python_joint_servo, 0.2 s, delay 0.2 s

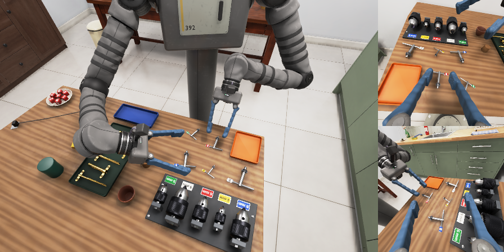R joints 36 33 -29 93 -111 101 -95, 514 -90 142, -11 86 -50, 99 13 0, 124. L joints 18 33 -64 142 29 -104 -99, 390 38 67, 68 -30 -67, -41 -91 -1, 45. Camera 817 -55 667, -61 -2 -80, 2 100 -4
right.servo_j([0.624, 0.581, -0.500, 1.622, -1.934, 1.763, -1.651])
right.gripper.move(0.124)
left.servo_j([0.320, 0.572, -1.109, 2.482, 0.502, -1.818, -1.726])
left.gripper.move(0.045)

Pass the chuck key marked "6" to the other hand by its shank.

right.servo_j([0.621, 0.582, -0.498, 1.627, -1.936, 1.759, -1.646])
left.servo_j([0.316, 0.579, -1.128, 2.443, 0.445, -1.756, -1.725])
left.gripper.move(0.022)
